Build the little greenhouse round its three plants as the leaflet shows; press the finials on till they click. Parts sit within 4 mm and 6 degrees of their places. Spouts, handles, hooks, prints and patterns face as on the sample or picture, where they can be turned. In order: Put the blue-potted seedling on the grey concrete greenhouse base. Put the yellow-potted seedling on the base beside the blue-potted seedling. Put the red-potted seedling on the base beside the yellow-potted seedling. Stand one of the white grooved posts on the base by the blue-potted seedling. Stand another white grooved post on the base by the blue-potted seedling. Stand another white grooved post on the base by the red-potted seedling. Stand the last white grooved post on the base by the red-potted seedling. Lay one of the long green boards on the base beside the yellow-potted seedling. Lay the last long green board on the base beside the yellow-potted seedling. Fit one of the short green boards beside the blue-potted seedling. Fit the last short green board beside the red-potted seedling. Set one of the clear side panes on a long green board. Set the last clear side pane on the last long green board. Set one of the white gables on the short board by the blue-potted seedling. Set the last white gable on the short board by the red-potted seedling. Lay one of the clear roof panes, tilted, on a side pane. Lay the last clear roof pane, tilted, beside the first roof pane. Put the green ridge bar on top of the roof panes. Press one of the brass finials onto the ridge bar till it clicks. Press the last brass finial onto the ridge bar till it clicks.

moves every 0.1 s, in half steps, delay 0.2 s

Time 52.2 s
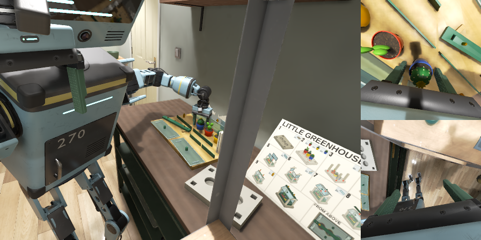C526 R453537312500600500449500414110e396518276 L539642519499600500413499550063e466574536

hold
hold
L501482498
L501462498e494504501
L498444499e494504501
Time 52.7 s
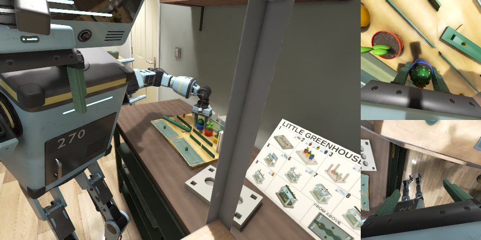C526 R453537312500600500449500414110e396518276 L539642519499600500413499550051e466573536

L500430497500498500500e497502500
L501412488500490500500
L502402480500484500500
L504400463500482500500e526490494
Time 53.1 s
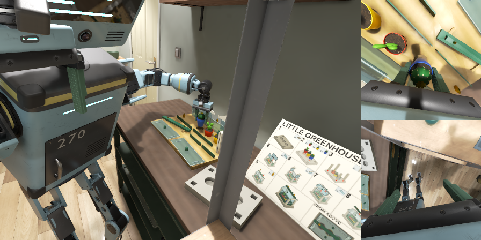C526 R453537312500600500449500414110e396519276 L540629518500600500413500549051e465574536

L507406449502480501500e537478492
L511420429500478500500e547466489
L513438413499476502500
L514456402499474502500
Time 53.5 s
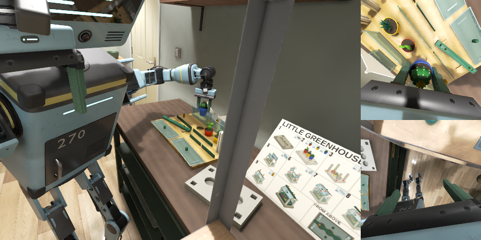C526 R453537312500600500449500414110e396519276 L541608509500600501407500536051e472569534

L515470396500472500500
L518486392500472500500
L518498392498472499500
L516506391498470499500
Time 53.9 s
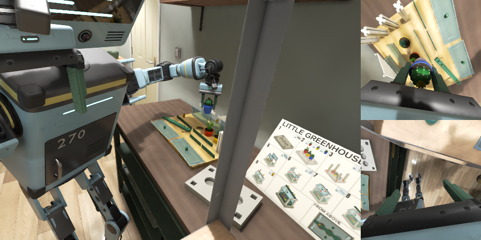C526 R453537312500600500449500414110e396519276 L544599487499600501401499517051e486562529

L516508391498470499500
L515510393500470500500
L516510391500470500500e566472442
L516510391498470499500e564468435
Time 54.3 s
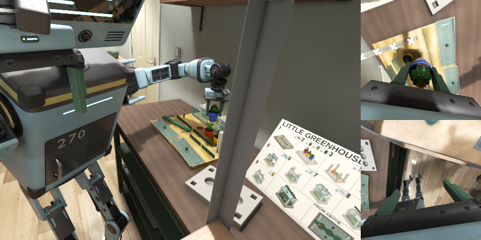C526 R453537312500600500449500414110e396519276 L548601464500600500400500495051e500557519

L516506391498468499500
L517508394500468500500
L516510391498470499500
L517510390498472499500
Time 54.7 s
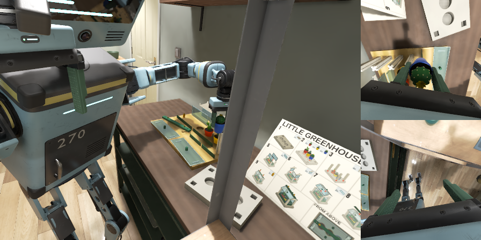C526 R453537312500600500449500414110e396519276 L552603440499600500404499472051e513551503

L516510391498472499500
L516512391500472500500
L517518394500474500500e532490400
L517526394500476497500
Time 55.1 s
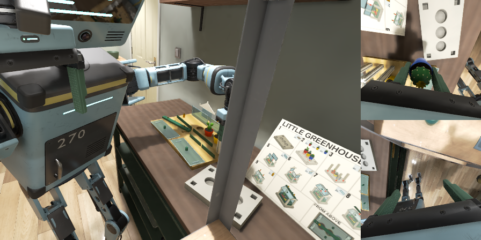C526 R453537312500600500449500414110e396518276 L556605417499600500412499452051e523549483

L516530398500478497500
L514544404498478499500
L514558412498480499500
L510570434500484500500
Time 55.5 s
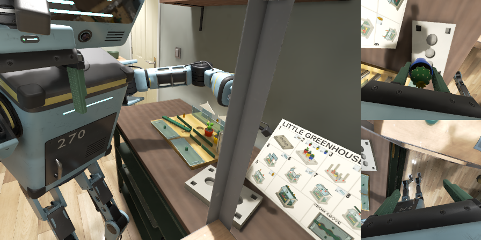C526 R453537312500600500449500414110e396519276 L559611394500600500422500437051e528551461

L509570457500488500500
L505558479
L503540492
L503518500
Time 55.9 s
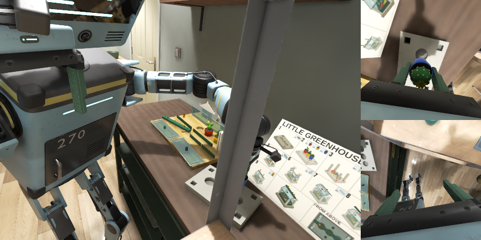C526 R453537312500600500449500414110e396519276 L561626381499600500430500429051e528558449

L500506503
hold
hold
L503508500
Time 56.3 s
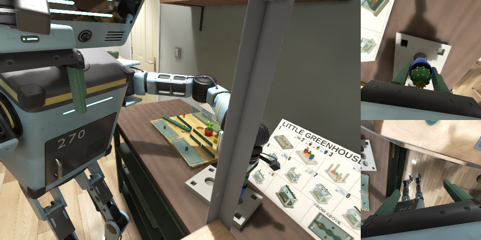C526 R453537312500600500449500414110e396519276 L562630381500600500430500429051e528559449

L503518500500500497500
L503524500
L503524500
L502526501
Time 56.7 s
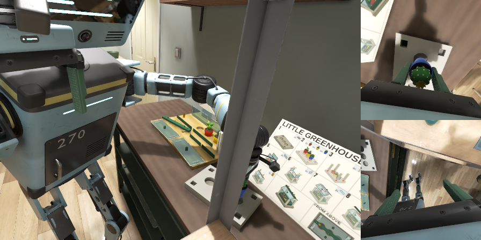C526 R453537312500600500449500414110e396519276 L562632381501600500430500429051e528561448

L500526500
L500524500
L500522500
L500518500
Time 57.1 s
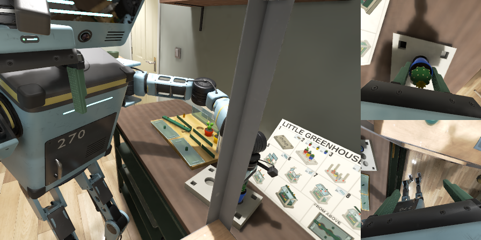C526 R453537312500600500449500414110e396519276 L562638381501600500430501429051e528564447

L501514498
L500508500
hold
hold
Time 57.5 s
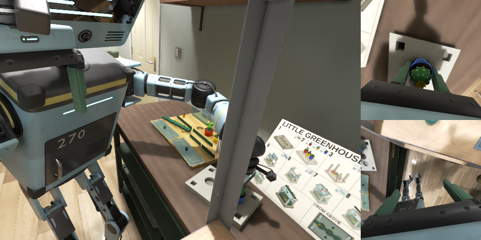C526 R453537312500600500449500414110e396519276 L562642381501600500430501429051e528566447

L500500500
L500500500500500500511
hold
hold
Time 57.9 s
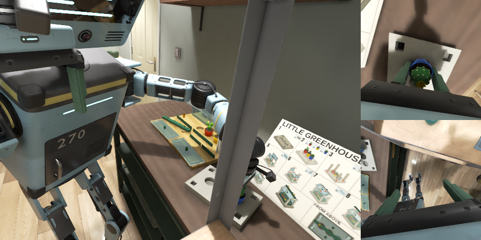C526 R453537312500600500449500414110e396519276 L562642381501600500430501429058e528566447

hold
L500498500
L500484500
L500464500
L499442502
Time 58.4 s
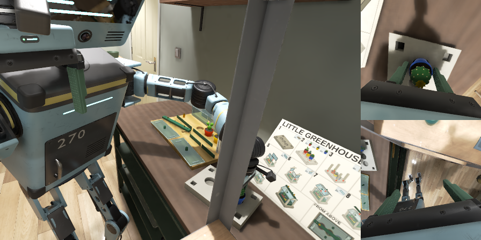C526 R453537312500600500449500414110e396519276 L562640381501600500430501429062e528565447

L499426509500498500510e502456514
L500414524
L500412542500496500500
L501422564500494503500
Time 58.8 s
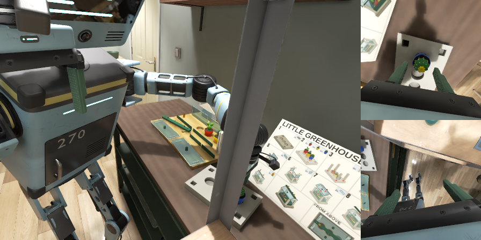C526 R453537312500600500449500414110e396518276 L562625383501600499430501428072e529556452

L501434582500494503500
L500452593500494500500
L498468599500492500500
L499480605502492501500
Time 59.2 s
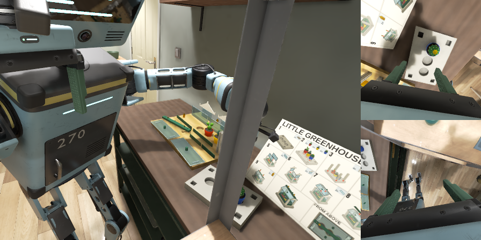C526 R453537312500600500449500414110e396519276 L562611399501600499434500425072e527550468

L499486605502492501500
L499494605502492501500e471498582
L501498606502492501500
L501500606500492500500
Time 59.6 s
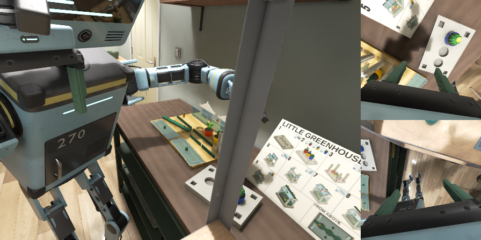C526 R453537312500600500449500414110e396518276 L562608422501600500438500421072e522550488

L499502605500492503500
L500500603500492503500
L500504603500494500500
L499508605500494500500
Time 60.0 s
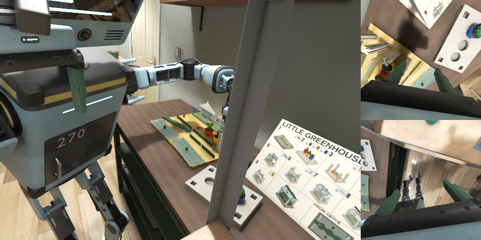C526 R453537312500600500449500414110e396518276 L561608445500600500443500418072e513553504

L501514606502492501500
L500522603502492501500
L500532596
L501546582500496500500
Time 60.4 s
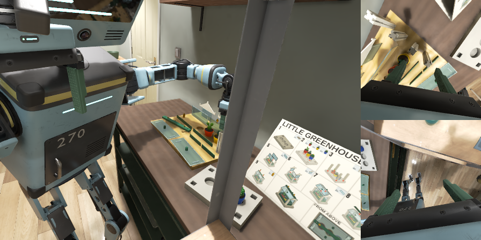C526 R453537312500600500449500414110e396518276 L561610467499600500448500415072e502557517

L502556563500496500500
L500550537
L498538516
L499520504
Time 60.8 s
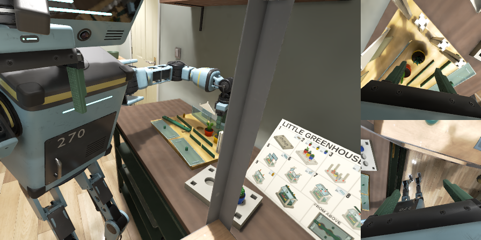C526 R453537312500600500449500414110e396518276 L561621481499600500449500414072e496560522

hold
hold
L503516500500498500500
L506534499
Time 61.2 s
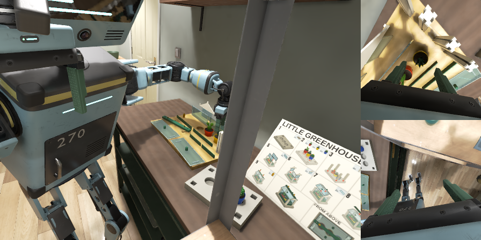C526 R453537312500600500449500414110e396518276 L561624482500600500449500414072e496560522

L506554499
L504564498
L503558500498500499500
L502546501
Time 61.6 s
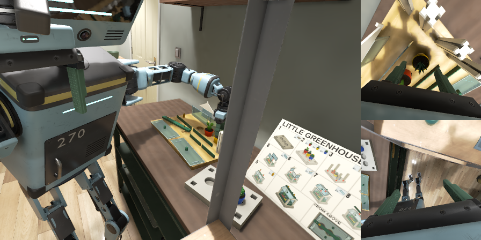C526 R453537312500600500449500414110e396518276 L562634482499600500450500413072e498561520

L500536500
L500526497
L501512498
L500504500
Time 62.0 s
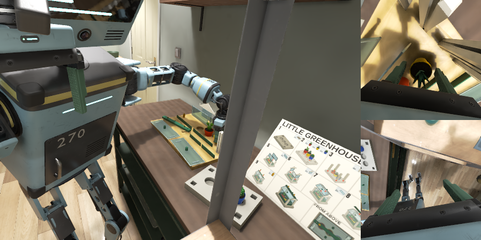C526 R453537312500600500449500414110e396518276 L562642482500600500450500413072e499563519

hold
L500500500500500500476
hold
hold
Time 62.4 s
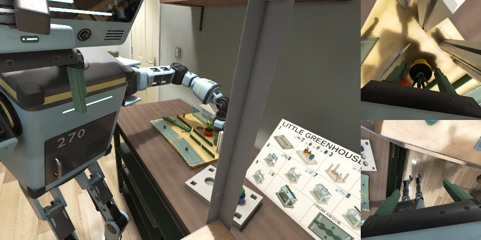C526 R453537312500600500449500414110e396518276 L562643482500600500450500413062e500563519

hold
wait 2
L500482500
L500462500
L500444500
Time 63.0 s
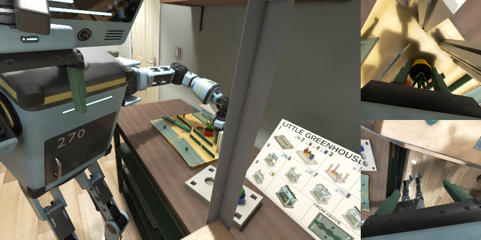C526 R453537312500600500449500414110e396518276 L562642482500600500450500413051e499562519

L498430499
L497410493500498500500
L498396486500494500500
L496394475500494500500
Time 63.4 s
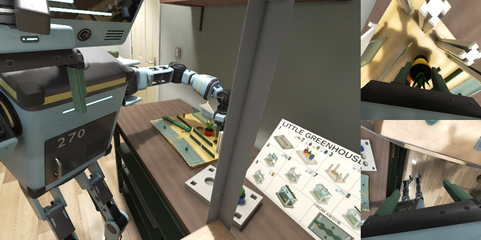C526 R453537312500600500449500414110e396518276 L562629482500600500450500413051e497561521

L495398462502494501500
L492410443502494501500
L490426424500492500500
L489454409500492500500e541476463
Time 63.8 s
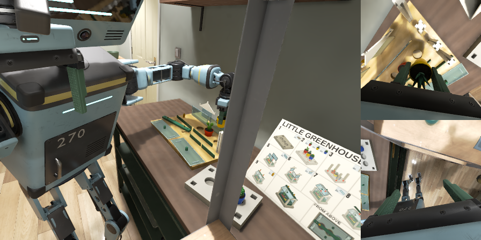C526 R453537312500600500449500414110e396518276 L561607475500600500455500411051e500558519

L488480396500492500500
L489504391500492500500
L488524393500492500500
L487534395500490500500
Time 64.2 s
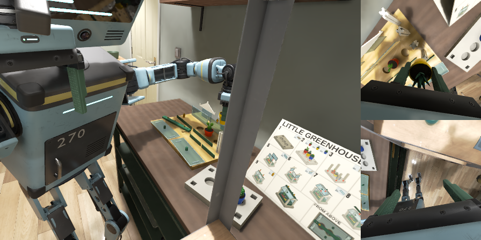C526 R453537312500600500449500414110e396518276 L559598454500600500460500408051e509554509

L487538397500490500500
L488542400500492500500
L489542399500494500500e537502431
L489542399497492500500e536502422
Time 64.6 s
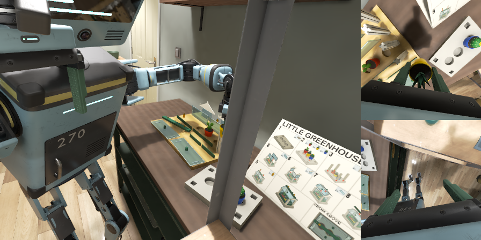C526 R453537312500600500449500414110e396518276 L556606432500600501466501406051e518554496

L487544397497492500500e531508422
L488548403500494500500e528510417
L489552406500494500500e523518416
L492548415
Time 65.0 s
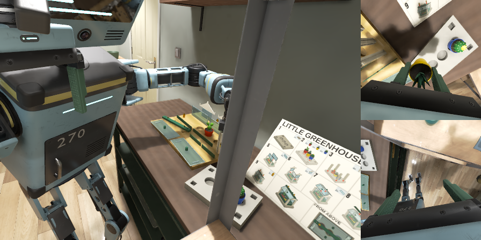C526 R453537312500600500449500414110e396518276 L554616410500600500472500404051e525556478

L490550431498496499500
L494542454
L499532477
L500516493
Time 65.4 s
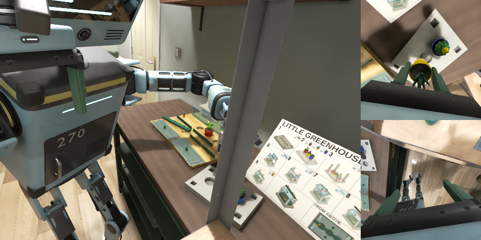C526 R453537312500600500449500414110e396518276 L552627393500600500475500403051e528560465

hold
hold
L500500500
L500502500
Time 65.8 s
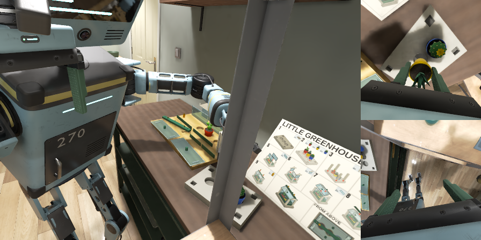C526 R453537312500600500449500414110e396518276 L552630391500600500475500403051e528561463

L500518500
L500532500501500498500
L500536500
L501530498
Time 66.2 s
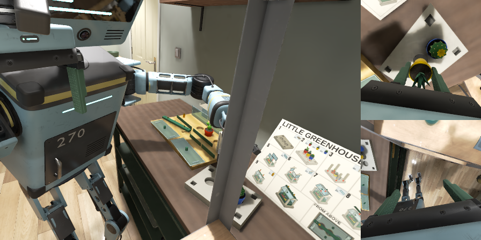C526 R453537312500600500449500414110e396518276 L552634391501600500475500403051e528563463

L501526498
L500522500
L499518502
L500514500
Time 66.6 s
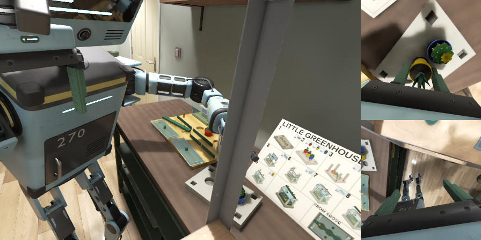C526 R453537312500600500449500414110e396518276 L552640391501600500475500403051e528566462

hold
L500502500
hold
hold
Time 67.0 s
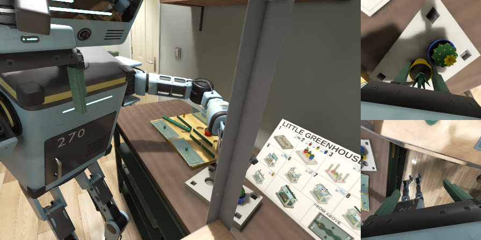C526 R453537312500600500449500414110e396518276 L552642391501600500475500403051e528567462

L500500500500500500511
hold
hold
hold
L500490500
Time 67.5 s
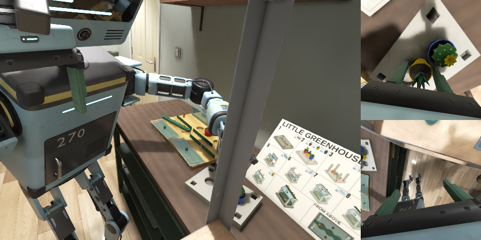C526 R453537312500600500449500414110e396518276 L552642391501600500475500403062e528567462

L500472500
L500450503
L498430506500498500500
L500416517500494500510e499456526
L500410537500488500500e495452541
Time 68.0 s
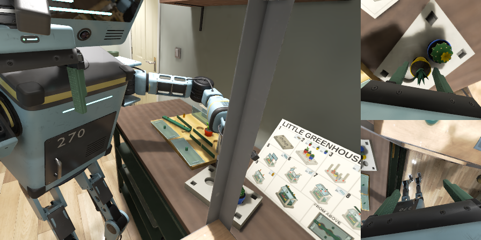C526 R453537312500600500449500414110e396518276 L552634392501600500475500403062e528563464

L500418562500484500500
L499432580499482502500
L499452595500480503500
L500468603502480501500
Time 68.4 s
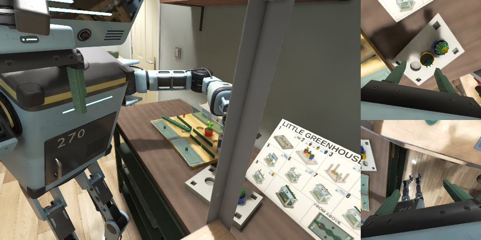C526 R453537312500600500449500414110e396518276 L552616401501600500484500401072e526555477

L501482606502478501500
L501490606500478500500
L499498608500476500500
L499504608502476501500
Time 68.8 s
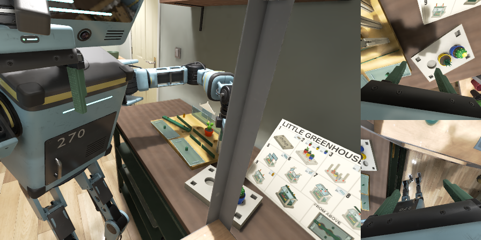C526 R453537312500600500449500414110e396518276 L552609424501600500500500400072e518554496

L501506609502476501500
L501506609500476500500
L501506609499476502500
L499506608499478502500
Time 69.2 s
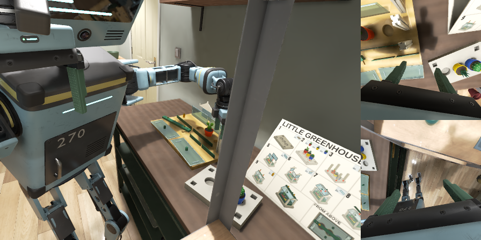C526 R453537312500600500449500414110e396518276 L551610447501600500518500402072e506557513

L499508608500478500500
L499510608502478501500
L501514606502480501500
L501520606500482500500
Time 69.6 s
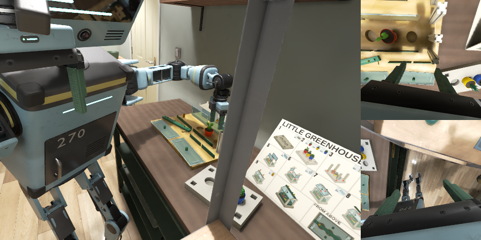C526 R453537312500600500449500414110e396518276 L551611471500600499535499406072e493560524

Re500500500 L501528599500484500500e450514528
L501538589500486500500
L501542567500490500500
L501540540
